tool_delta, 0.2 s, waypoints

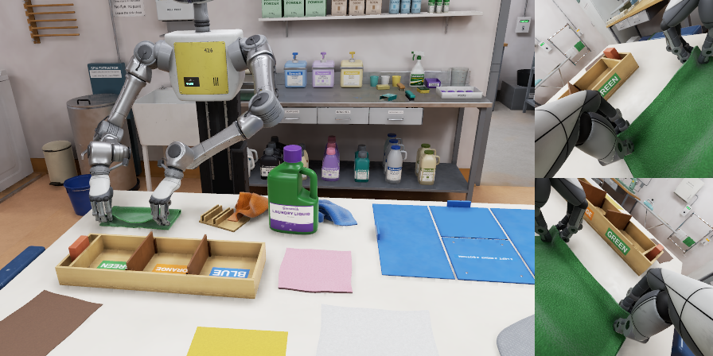R -584 718 1371, 0 100 0, 14 0 -99, 4, tips 17 41 134, 23 59 136, 6 62 135, -11 63 132. L -383 719 1338, 0 100 0, 44 0 90, 3, tips 17 -42 134, 26 -61 136, 7 -62 135, -11 -61 132. Base. Camera 746, -1 40 92, 100 4 0

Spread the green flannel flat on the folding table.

R500500500500500500529t498486499i501516499m500512500r500511499 L500500500500500500529t497516500i499488499m500487501r500487499
